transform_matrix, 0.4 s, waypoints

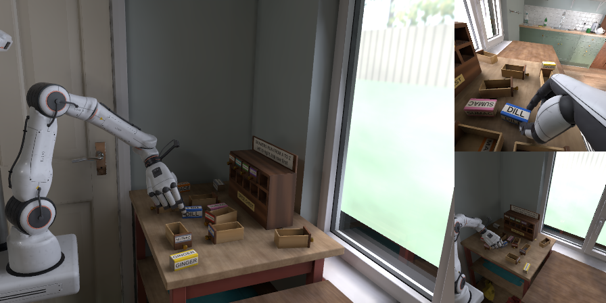R 565 44 41, 46 -10 -88, -21 -98 0, 17, tips 22 38 177, 22 92 179, 9 62 105, -14 57 94, -31 56 84. Base. Camera 192 -1229 600, 39 89 -25, 92 -39 3
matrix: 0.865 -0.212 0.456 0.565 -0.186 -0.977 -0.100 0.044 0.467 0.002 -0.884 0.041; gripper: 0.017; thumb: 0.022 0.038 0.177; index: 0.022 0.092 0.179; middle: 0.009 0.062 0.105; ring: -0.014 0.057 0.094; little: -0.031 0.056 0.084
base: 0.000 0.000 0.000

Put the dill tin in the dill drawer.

matrix: 0.862 -0.218 0.457 0.565 -0.197 -0.976 -0.096 0.044 0.467 -0.007 -0.884 0.044; gripper: 0.001; thumb: 0.022 0.054 0.173; index: 0.024 0.076 0.174; middle: 0.009 0.062 0.098; ring: -0.014 0.057 0.088; little: -0.029 0.057 0.079
